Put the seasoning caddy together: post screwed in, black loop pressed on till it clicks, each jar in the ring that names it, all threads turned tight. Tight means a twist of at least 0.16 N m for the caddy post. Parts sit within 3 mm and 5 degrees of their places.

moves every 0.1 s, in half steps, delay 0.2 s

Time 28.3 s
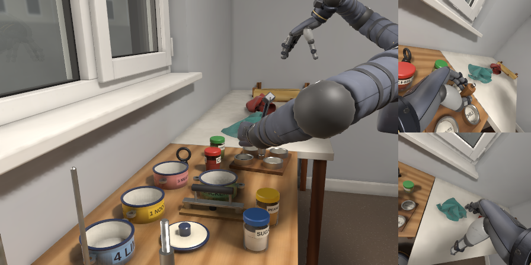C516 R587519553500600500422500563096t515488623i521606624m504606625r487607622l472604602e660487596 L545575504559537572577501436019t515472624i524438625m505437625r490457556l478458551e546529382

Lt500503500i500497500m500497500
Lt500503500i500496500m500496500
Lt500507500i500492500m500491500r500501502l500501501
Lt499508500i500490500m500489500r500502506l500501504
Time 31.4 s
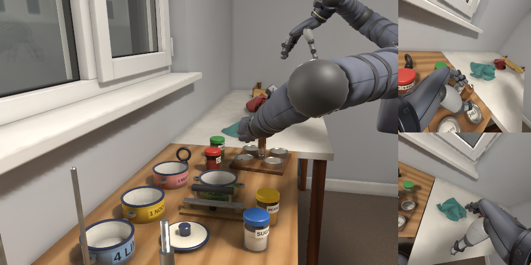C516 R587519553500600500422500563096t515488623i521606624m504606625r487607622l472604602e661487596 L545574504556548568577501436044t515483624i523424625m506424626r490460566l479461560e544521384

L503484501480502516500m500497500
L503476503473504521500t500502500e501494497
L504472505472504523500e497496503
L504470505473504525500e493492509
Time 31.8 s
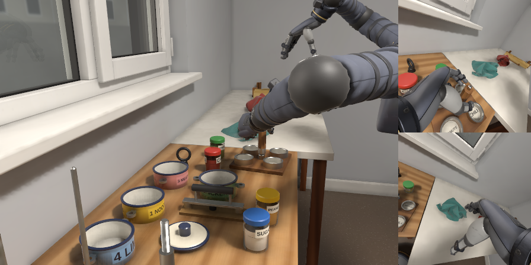C516 R587519553500600500422500563096t515488623i521606624m504606625r487607622l472604602e661487596 L545572504552558562576501435049t515486624i523421625m506421625r490460566l479461560e544519383

L501470504475504524500
L503470503474504522500
L504472505472504523500
L505474507473504525500
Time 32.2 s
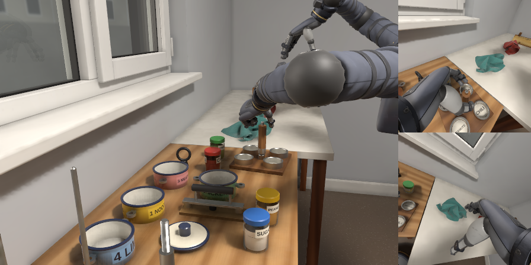C516 R587519553500600500422500563096t515488623i521606624m504606625r487607622l472604602e661487596 L546566505542578546574501432050t515486624i523421625m506421625r490460566l479461560e543517385

L504476505473504525500
L504480505475504524500
L506484504475504524500
L506488504476504526500e484452555
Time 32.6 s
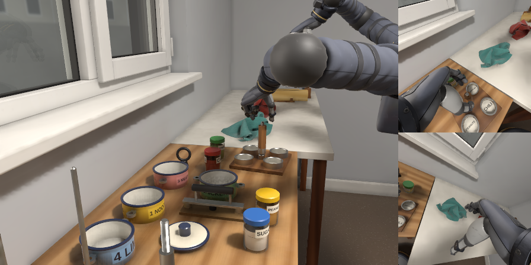C516 R587519553500600500422500563096t515488623i521606624m504606625r487607622l472604602e661487596 L546561505527592528572500430050t515486624i523421625m506421625r490460566l479461560e538510393

L504492505476504526500
L504496505478502521500
L504498505481502518500
L503500501486502514500
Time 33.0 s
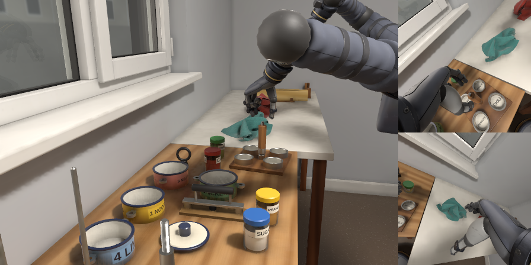C516 R587519553500600500422500563096t515488623i521606624m504606625r487607622l472604602e661487596 L546559505509599509570500428050t515486624i523421625m506421625r490460566l479461560e535500405

L503500501492502507500
L502500499497502503500
hold
L500500500
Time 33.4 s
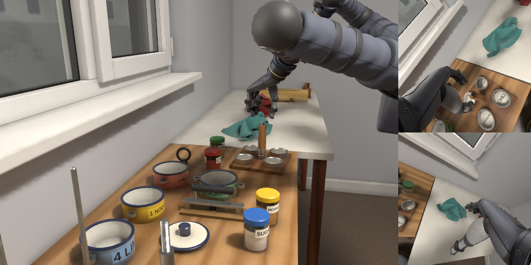C516 R587519553500600500422500563096t515488623i521606624m504606625r487607622l472604602e661487596 L546559505501600500569500427050t515486624i523421625m506421625r490460566l479461560e533495413

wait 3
Lt500501501i500497501m500499500
Lt500508502i500490502m500494501r500501506l500501502
Lt500517501i499481501m499485501r499495532l502504516
Lt501522498i498481499m498478500r497465553l498486541
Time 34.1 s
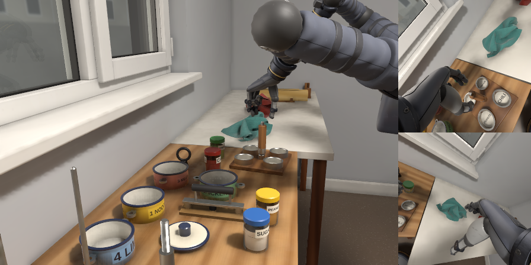C516 R587519553500600500422500563096t515488623i521606624m504606625r487607622l472604602e661487596 L546559505500600500568500427051t515486624i523420625m506421625r490460566l479461560e533495413

Lt501519497i498484497m498479499r495440548l493452545
Lr496443525l489436526
Lt500505499r501468504l494448502
Lr502484498l500477494
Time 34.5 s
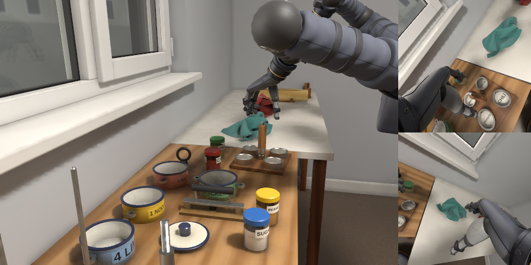C516 R587519553500600500422500563096t515488623i521606624m504606625r487607622l472604602e661487596 L546559505500600500568500427093t515507624i522399625m505399626r485432619l477449601e533495413

Ll502493497
Lt500498501i500502501m500502500r501498499l501507503
Lt500490501i500514501m500510500r500510499l500511505
Lt500489501i500516501m500512500l500505503
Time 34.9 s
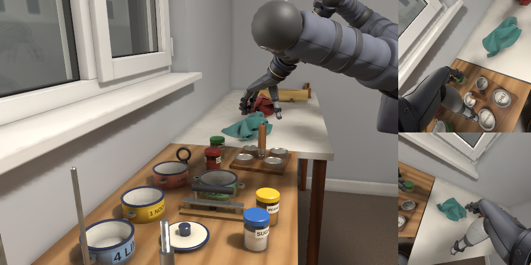C516 R587519553500600500422500563096t515488623i521606624m504606625r487607622l472604602e661487596 L546559505500600500568500427096t515512623i521395624m504394625r487395622l472398603e533495413

Lt500486501m500512500r500511500l500506503
Li500510500m500512500r500512500l500510502
Li500511500m500512500r500513500l500510502
Lt500497498i500505500m500512500r500511500l500505500
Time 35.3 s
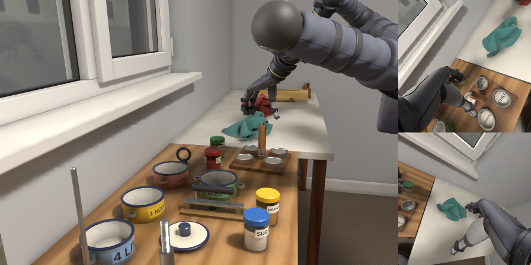C516 R587519553500600500422500563096t515488623i521606624m504606625r487607622l472604602e661487596 L546559505500600500568500427079t515502625i521410625m504405625r487405621l472406608e533495413

Lt500492499i500505500m500505500r500505500l500502499
Lt500497500i500501500m499500500r500503500
Lt500494500i500506500m500502500
Li500501500
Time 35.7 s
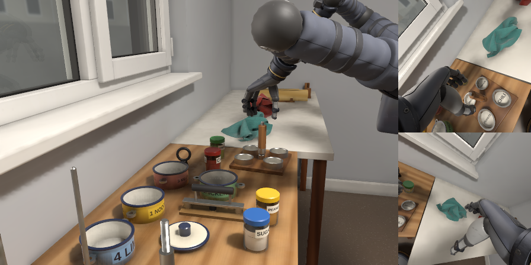C516 R587519553500600500422500563096t515488623i521606624m504606625r487607622l472604602e661487596 L546559505500600500568500427060t515493624i521418625m504419625r487419622l472416609e533495413

Lt500495500m500503500
Lt500495500i500501500
Lt500498500i500499500
hold
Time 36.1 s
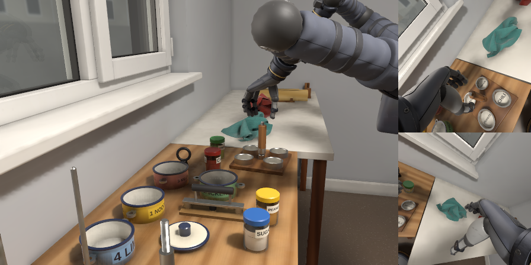C516 R587519553500600500422500563096t515488623i521606624m504606625r487607622l472604602e661487596 L546559505500600500568500427052t515488624i521422625m504420625r487420621l472418609e533495413

hold
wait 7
L500506500500496500500
L500514500500494500500
L500526500500492500500
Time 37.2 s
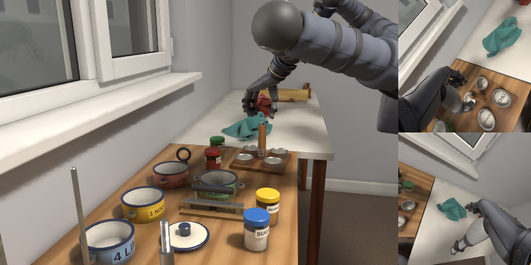C516 R587519553500600500422500563096t515488623i521606624m504606625r487607622l472604602e661487596 L546559505500600500569500427050t515486624i521421625m504421625r487420621l472418609e533495413

L500538500500492500500
L500544500498494501500
L501546497498494501500t500499500i500502500m500502500r500502500l500503500e491516521
L501540497t500495500i500505500m500505500r500505500l500507500e493512515
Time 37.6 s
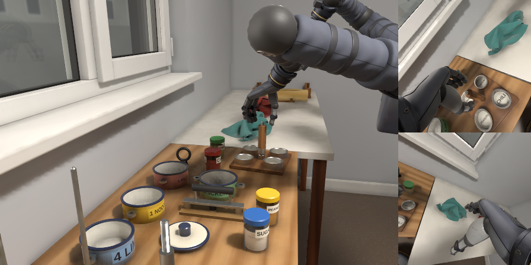C516 R587519553500600500422500563096t515488623i521606624m504606625r487607622l472604602e661487596 L546566505500600500573500431050t515486624i521421625m504421625r487420621l472418609e532497416

L500534500m500505500e493514511
L500526500i500505500m500505500r500505500l500506500e496510508
L500516500t500496500i500505500m500505500r500505500l500506500e497508503
L500508500t499496500i500505500m500505500r500505500l500506500
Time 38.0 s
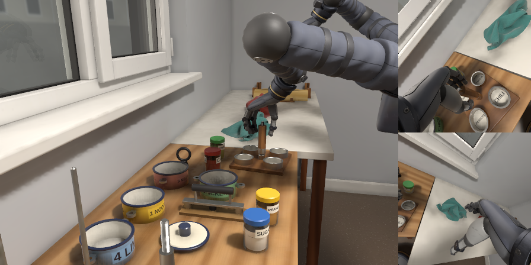C516 R587519553500600500422500563096t515488623i521606624m504606625r487607622l472604602e661486596 L546574505500600499574500433041t516482625i521425625m504425625r487425622l472424609e530501419

Lt499496500i500505500m500505500r500505500l500506500
Lt500495500i500505500m500505500r500505500l500505500
Lt500495500i500505500m500505500r500505500l500505500
Lt500495500i500506500m500505500r500505500l501505500
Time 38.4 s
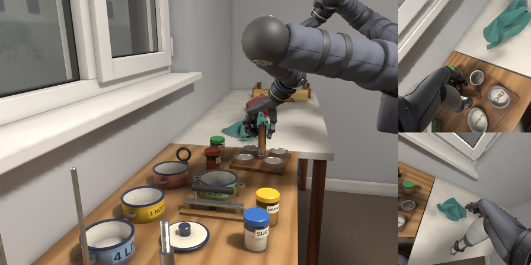C516 R587519553500600500422500563096t515488623i521606624m504606625r487607622l472604602e661487596 L546576505500600499574500433031t515478625i521431626m504431625r487431622l472431609e530502420

Lt500495500i500506500m500505500r500505500l501505500
Lt500495500i500506500m500505500r500505500l500505500
Lt500499500i500501500m500505500r500505500l500504500
Lt500496499i499504499m500501499r500506500l500504500
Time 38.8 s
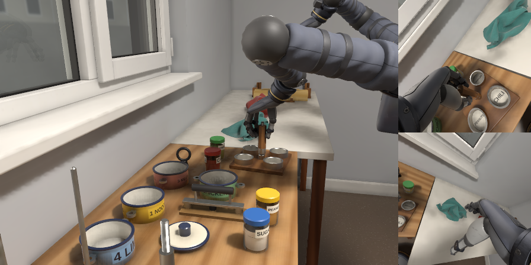C516 R587519553500600500422500563096t515488623i521606624m504606625r487607622l472604602e661487596 L546576505500600499574500433021t515473625i521436626m504437626r487437622l473437609e530502420

Lt501487496i499508497m500502498
Lt501482495i499510497m500503498
L502502499500510500500
L500502500500526500500i500511496m500505498r500501500
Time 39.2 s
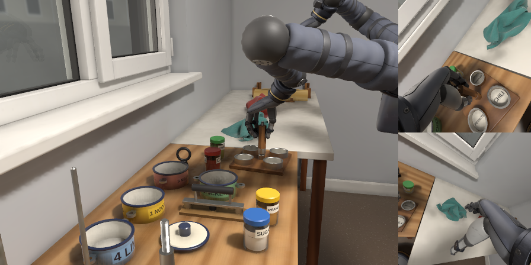C516 R587519553500600500422500563096t515488623i521606624m504606625r487607622l472604602e661487596 L546576505500600499574500433019t515472625i521437626m504438625r487443622l472442609e530502420

L500504500500552500500t502483495
L502504499500576500500t502481494i499513496e517500442
L502502499499580498500t502478493m501506498e517484455
L502502499501570497500i499513496
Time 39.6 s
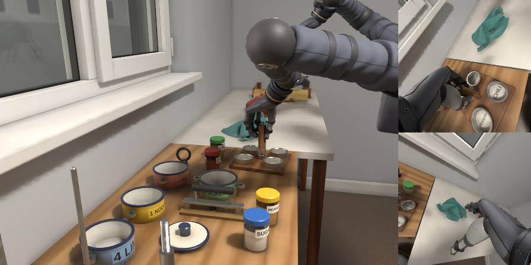C516 R587519553500600500422500563096t515488623i521606624m504606625r487607622l472604602e661487596 L547576505500600499552499414018t515471624i522438625m503438625r487444622l473442609e531503414

L503504501502560499500t502479493i499514495e508482486
L501504502500556500500e501496497
L501502502500556500500e494526496
L500502500500558500500e491542499
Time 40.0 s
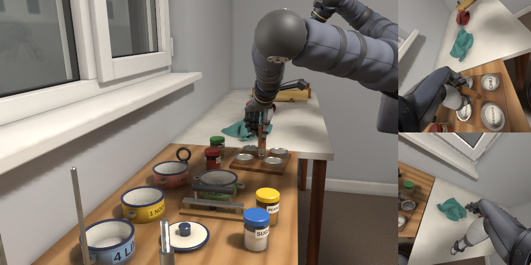C516 R587519553500600500422500563096t515488623i521606624m504606625r487607622l472604602e661487596 L547576505499600500503500400018t515471624i521438626m504438625r487444622l473442609e534500407

L502504499499560498500
L502502499499566498500
L503502501499576498500
L503502501499584498500
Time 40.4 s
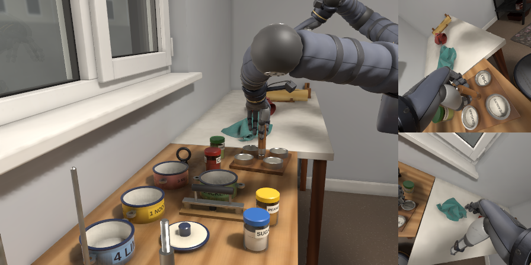C516 R587519553500600500422500563096t515488623i521606624m504606625r487607622l472604602e661487596 L547576505499600500459499409018t515471624i521438625m504438625r487444622l473442609e532506407

L504502499500594500500e481516569
L504502499500600500500
L504502499499602498500e486508588
L504502499497602499500
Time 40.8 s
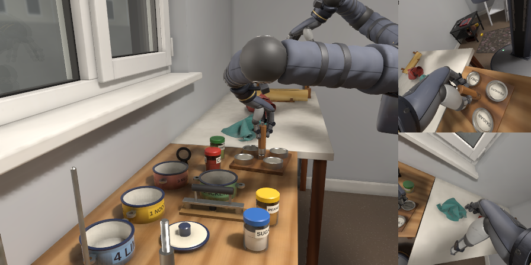C516 R587519553500600500422500563096t515488623i521606624m504606625r487607622l472604602e661487596 L547576505499600501412499453018t515471624i521438625m504438625r487444622l473442609e528511417

L504502499498602501500e497500595
L504502499498602501500
L504502499498602501500e506498581
L503502497498594501500t500484496i499509498m500504499
